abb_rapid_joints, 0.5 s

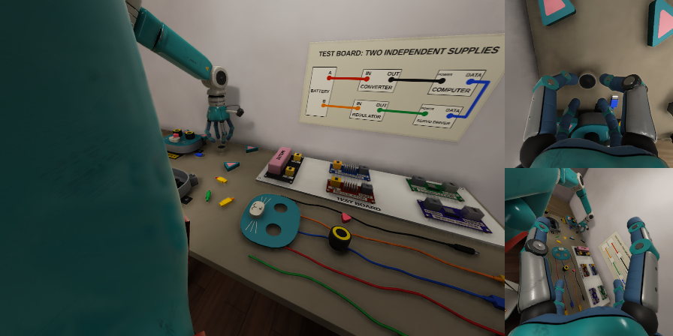R joints 36 57 -3 139 117 -53 82, 289 -111 453, 1 98 -18, 99 -4 -11, 126, tips 0 -73 123, 72 0 123, 0 72 123, -72 0 123. L joints 36 89 -68 67 -72 60 -112, 346 689 59, 0 -1 -100, -6 -100 1, 45, tips 0 29 123, 29 0 123, 0 -29 123, -29 0 124. Torso joints 543. Base. Head 59 31. Camera 123 77 310, 44 73 -52, 86 -52 0
T_ROB_R: MoveAbsJ [36.3,56.6,-3.4,138.9,117.2,-52.7,82.4], vmax, fine, tool0;
T_ROB_R: g_MoveTo 126.1;
T_ROB_R: Set_thumb [0.0,-72.6,123.2];
T_ROB_R: Set_index [72.4,0.0,123.3];
T_ROB_R: Set_middle [0.0,72.4,123.3];
T_ROB_R: Set_ring [-72.4,0.0,123.3];
T_ROB_L: MoveAbsJ [35.9,89.1,-68.3,66.6,-72.1,59.9,-111.9], vmax, fine, tool0;
T_ROB_L: g_MoveTo 45.1;
T_ROB_L: Set_thumb [0.0,29.3,122.9];
T_ROB_L: Set_index [29.0,0.0,123.1];
T_ROB_L: Set_middle [0.0,-29.2,123.4];
T_ROB_L: Set_ring [-28.8,0.0,123.5];
Set_torso [543.3];
Set_base [0.0,0.0,0.0];
Set_head [58.8,31.3];

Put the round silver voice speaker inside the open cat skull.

T_ROB_L: MoveAbsJ [34.6,85.6,-68.5,62.8,-72.2,58.1,-113.4], vmax, fine, tool0;
T_ROB_L: g_MoveTo 45.4;
T_ROB_L: Set_index [28.6,0.0,123.0];
T_ROB_L: Set_middle [0.0,-29.0,123.5];
T_ROB_L: Set_ring [-28.9,0.0,123.5];
